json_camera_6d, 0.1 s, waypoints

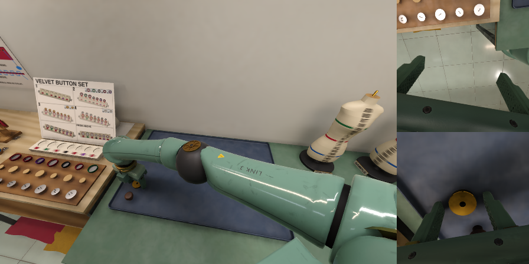R -255 210 611, -1 75 66, 93 25 -27, 60. L -533 78 308, 0 75 66, 88 31 -36, 110. Base. Camera 580, 0 -75 -66
{"right": {"position": [-0.255, 0.210, 0.611], "rotation": [0.363, -0.612, 0.703, 0.932, 0.247, -0.266], "gripper": 0.060}, "left": {"position": [-0.533, 0.078, 0.308], "rotation": [0.476, -0.584, 0.657, 0.879, 0.314, -0.358], "gripper": 0.110}, "base": [0.000, 0.000, 0.000]}

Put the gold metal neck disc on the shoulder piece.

{"right": {"position": [-0.255, 0.210, 0.611], "rotation": [0.363, -0.613, 0.702, 0.932, 0.248, -0.266], "gripper": 0.003}, "left": {"position": [-0.532, 0.079, 0.309], "rotation": [0.476, -0.580, 0.661, 0.879, 0.313, -0.359], "gripper": 0.110}, "base": [0.000, 0.000, 0.001]}
